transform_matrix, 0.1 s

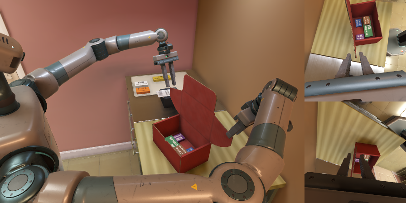R 746 -225 1192, 0 41 -91, -100 0 0, 30. L 746 219 1193, 0 -41 -91, -100 0 0, 30. Base. Camera 195 -593 1745, 39 73 -56, 88 -48 -2
right matrix: -0.002 -1.000 -0.001 0.746 -0.913 0.001 0.409 -0.225 -0.409 0.001 -0.913 1.192; gripper: 0.030
left matrix: 0.004 -1.000 0.003 0.746 -0.914 -0.004 -0.406 0.219 0.406 -0.001 -0.914 1.193; gripper: 0.030
base: 0.000 0.000 0.000

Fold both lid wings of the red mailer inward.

right matrix: -0.002 -1.000 0.000 0.747 -0.913 0.002 0.409 -0.214 -0.409 0.001 -0.913 1.167
left matrix: 0.004 -1.000 0.004 0.747 -0.913 -0.005 -0.408 0.208 0.408 -0.003 -0.913 1.166
